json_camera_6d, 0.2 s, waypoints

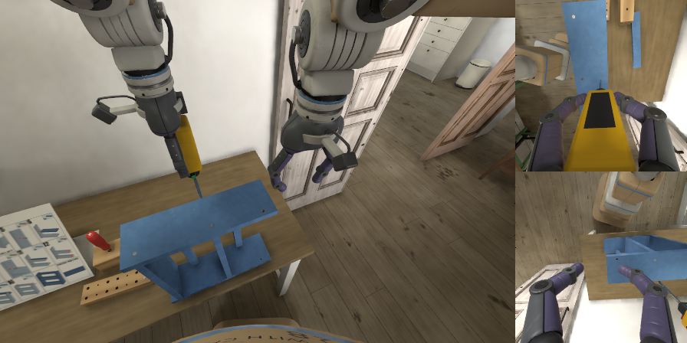R 78 17 386, 0 66 75, -96 21 -19, 52, tips 0 -35 146, 0 34 147. L -147 -20 406, 0 66 75, -38 -69 62, 34, tips 0 25 145, 0 -26 146. Base. Camera 812, 0 -66 -75
{"right": {"position": [0.078, 0.017, 0.386], "rotation": [0.282, 0.719, -0.635, -0.960, 0.210, -0.188], "gripper": 0.052, "thumb": [0.000, -0.035, 0.146], "index": [0.000, 0.034, 0.147]}, "left": {"position": [-0.147, -0.020, 0.406], "rotation": [-0.925, 0.286, -0.251, -0.380, -0.691, 0.615], "gripper": 0.034, "thumb": [0.000, 0.025, 0.145], "index": [0.000, -0.026, 0.146]}, "base": [0.000, 0.000, 0.000]}

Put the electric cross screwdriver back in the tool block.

{"right": {"position": [0.079, 0.017, 0.386], "rotation": [0.282, 0.719, -0.636, -0.959, 0.209, -0.189], "gripper": 0.052, "thumb": [0.000, -0.035, 0.146], "index": [0.000, 0.034, 0.146]}, "left": {"position": [-0.163, -0.025, 0.404], "rotation": [-0.843, 0.404, -0.356, -0.539, -0.629, 0.561], "gripper": 0.020, "thumb": [0.000, -0.013, 0.126], "index": [0.000, 0.026, 0.114]}, "base": [0.000, 0.000, 0.000]}
